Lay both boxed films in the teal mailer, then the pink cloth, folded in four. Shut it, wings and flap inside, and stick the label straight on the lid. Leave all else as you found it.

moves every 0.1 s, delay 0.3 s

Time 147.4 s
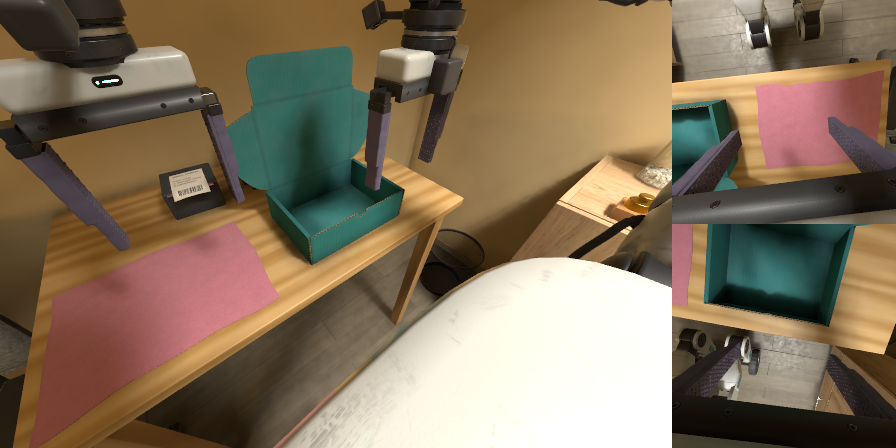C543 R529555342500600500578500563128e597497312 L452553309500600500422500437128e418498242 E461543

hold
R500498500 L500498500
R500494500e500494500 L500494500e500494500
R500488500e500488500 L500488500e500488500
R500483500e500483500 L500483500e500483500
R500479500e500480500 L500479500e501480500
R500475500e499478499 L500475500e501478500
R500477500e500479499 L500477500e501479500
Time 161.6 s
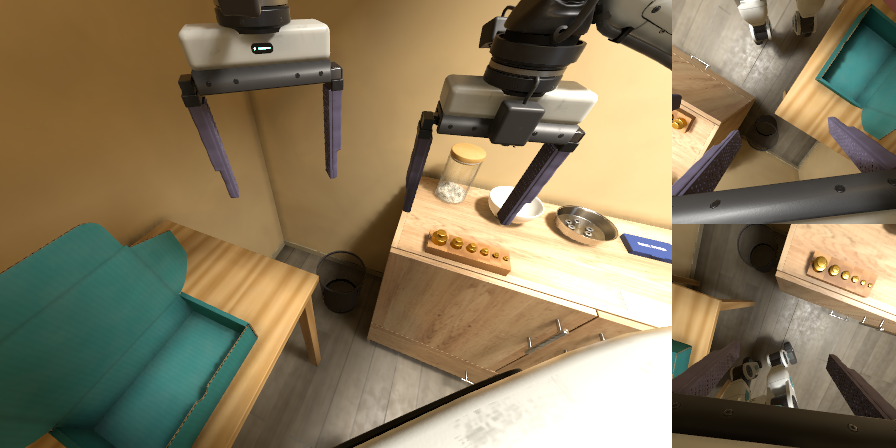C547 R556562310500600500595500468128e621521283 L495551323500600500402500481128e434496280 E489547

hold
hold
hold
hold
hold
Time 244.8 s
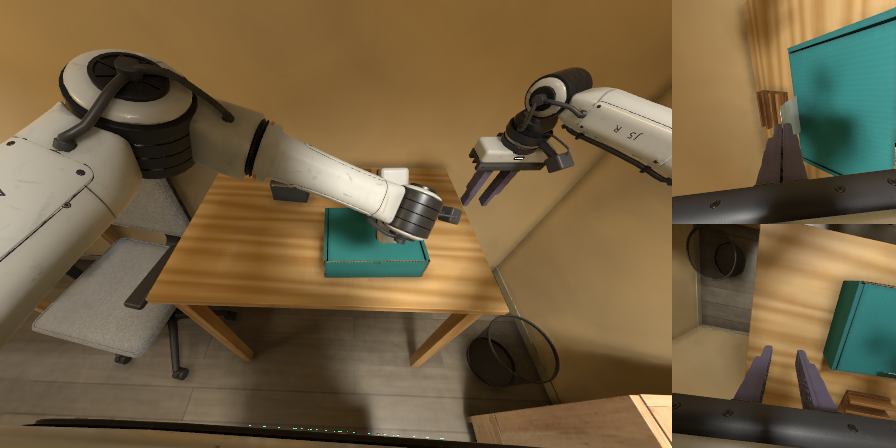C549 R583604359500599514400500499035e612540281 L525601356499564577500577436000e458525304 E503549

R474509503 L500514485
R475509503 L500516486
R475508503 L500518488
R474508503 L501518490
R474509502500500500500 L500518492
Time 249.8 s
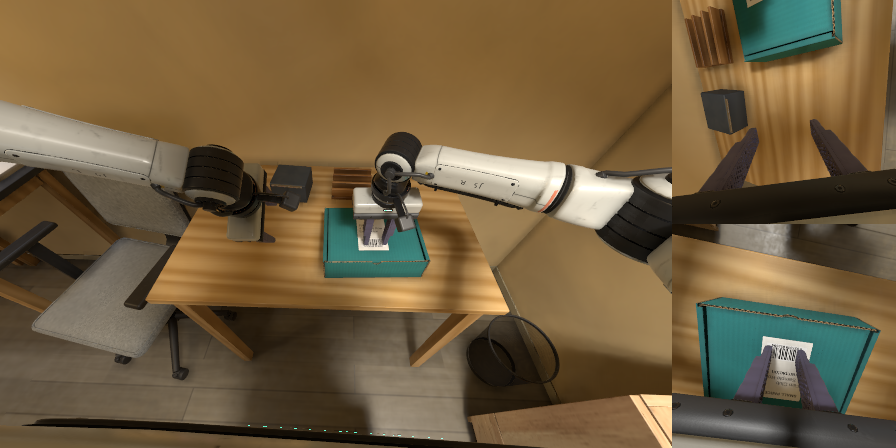C549 R526617342500599514400500499035e592545293 L463604344500587550500550413077e399513290 E503549

R548475497500500500539
R548476497
R544478497
R539480498
R531485498
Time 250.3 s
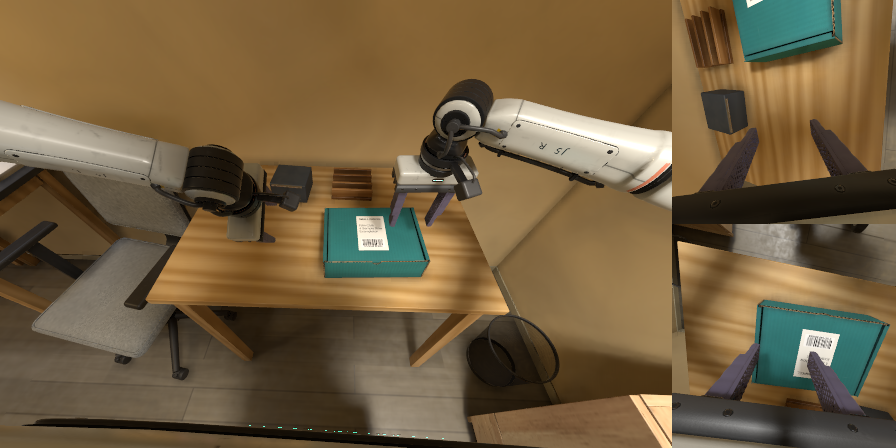C549 R548599341499599515400500499075e609537284 L463604344500587550500550413077e398513290 E503549

R522490499
R511495499
R503499500
hold
hold
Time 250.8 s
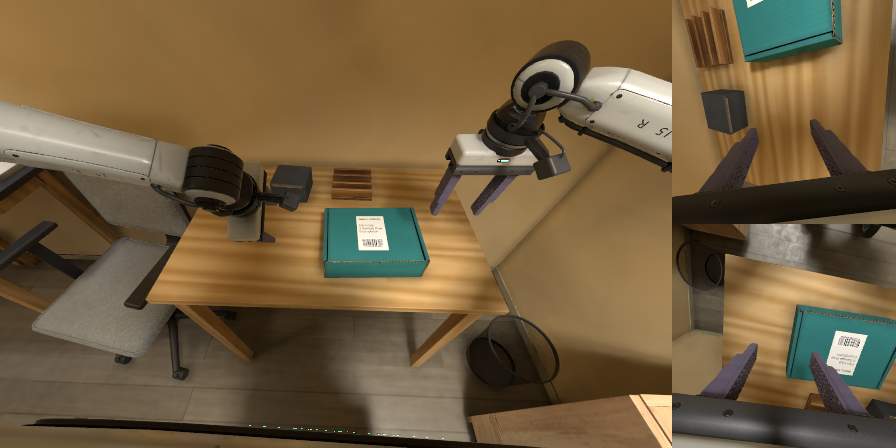C549 R565591340499599514400500499077e617535276 L463604344500587550500550413077e398513290 E503549

R500500500
hold
hold
hold
hold
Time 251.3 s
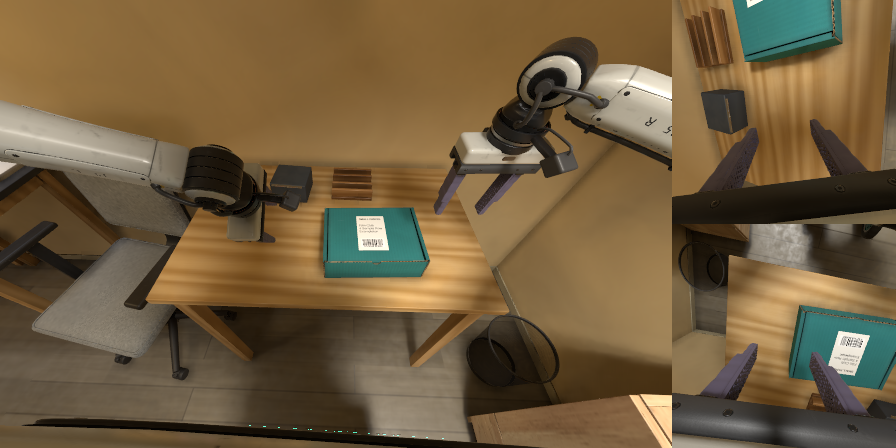C549 R565591340500599514400500499077e617535276 L463604344500587550500550413077e399513290 E503549

hold
hold
hold
hold
hold
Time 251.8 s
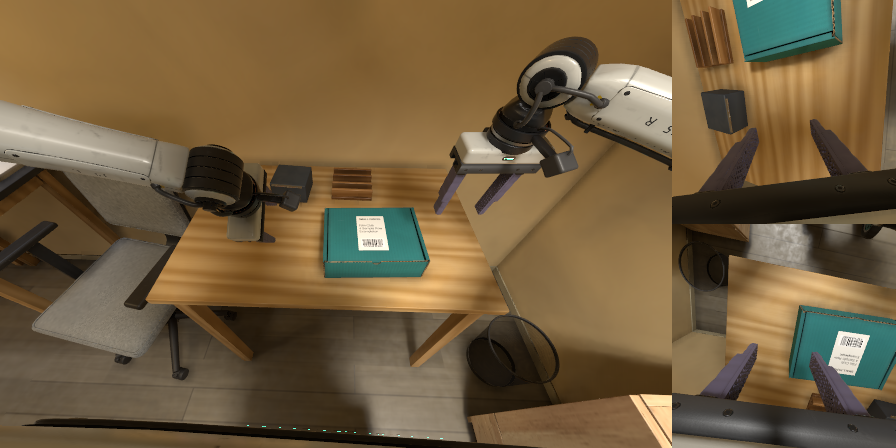C549 R565591340500599514400500499077e617535276 L463604344500587550500550413077e399513290 E503549

done
